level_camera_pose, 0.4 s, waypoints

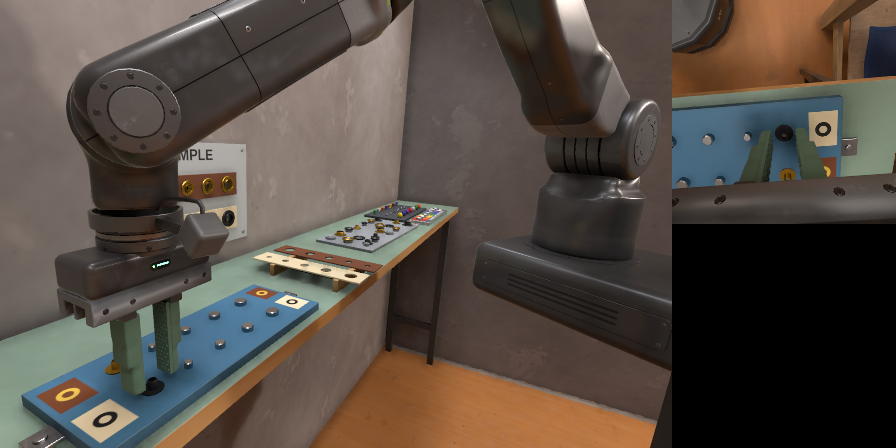R -163 209 290, 0 100 0, -46 0 -89, 24. Base. Camera 244, 1 22 98, 100 -5 0
R459552322500600500454500411024 B500500500

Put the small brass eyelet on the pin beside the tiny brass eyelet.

R465545339500600500453500411024
